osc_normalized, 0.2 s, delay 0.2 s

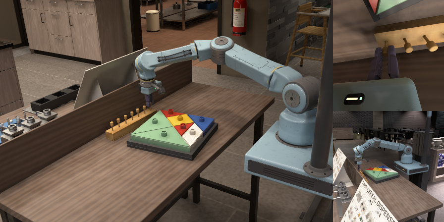R 708 77 872, 0 0 -100, 0 100 0, 12. Base. Camera -274 1289 1530, 54 -74 -41, -82 -57 -4

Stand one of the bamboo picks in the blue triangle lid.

[0.000, 0.000, 0.028, 0.000, 0.000, 0.000, 0.99, 0.000, 0.000, 0.000]
